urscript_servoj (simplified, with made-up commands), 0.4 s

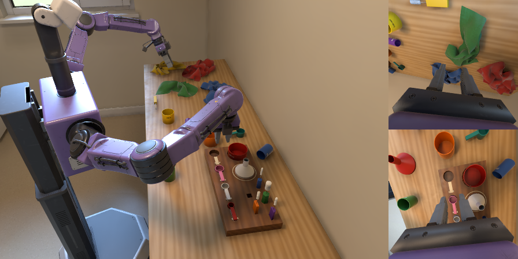R joints 132 61 56 96 88 98 -74, 525 -306 170, 9 22 -97, 95 -31 2, 30. L joints 151 41 11 82 -5 -67 -12, 595 373 178, 30 -30 -91, 45 88 -14, 37. Torso joints 691. Base. Camera 69 -991 844, 35 71 -61, 90 -45 0
right: servoj([2.3048, 1.0698, 0.9727, 1.6713, 1.5364, 1.7063, -1.2849])
right: rq_move(174)
left: servoj([2.6321, 0.7153, 0.1926, 1.4252, -0.0830, -1.1655, -0.2166])
left: rq_move(154)
set_torso([0.691])
set_base([0.000, 0.000, 0.0000])

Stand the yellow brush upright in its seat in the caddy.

right: servoj([2.1792, 0.9403, 1.1176, 1.8367, 1.6745, 1.4195, -0.8937])
left: servoj([2.6329, 0.7160, 0.1923, 1.4259, -0.0833, -1.1650, -0.2168])
set_base([0.000, 0.000, 0.0002])
